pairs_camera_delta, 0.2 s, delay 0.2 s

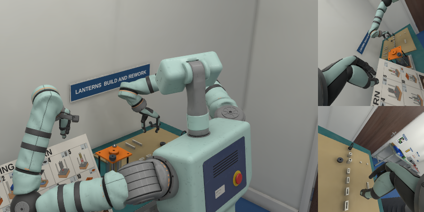R -34 101 1872, -5 92 38, 99 1 12, 22, tips 13 15 105, 13 64 105, 6 36 62. L -295 84 1402, -4 84 54, -6 54 -84, 9, tips 13 -29 105, 18 -50 105, 4 -50 106. Base. Camera 957, 5 -92 -39

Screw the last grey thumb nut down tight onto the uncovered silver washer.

R: position x=+37 y=+4 z=+96 rotation rx=+2.0 ry=-24.8 rz=-10.4 grip=+1 thumb thumb_x=+0 thumb_y=+0 thumb_z=+0 index index_x=+0 index_y=+0 index_z=+0 middle middle_x=+0 middle_y=+0 middle_z=-1 | L: position x=+0 y=+0 z=+1 rotation rx=-0.1 ry=+0.0 rz=+0.0 grip=-1 index index_x=+0 index_y=+0 index_z=-1 middle middle_x=+0 middle_y=+0 middle_z=+0 | base forward=+0 left=+0 turn_left=+0.0
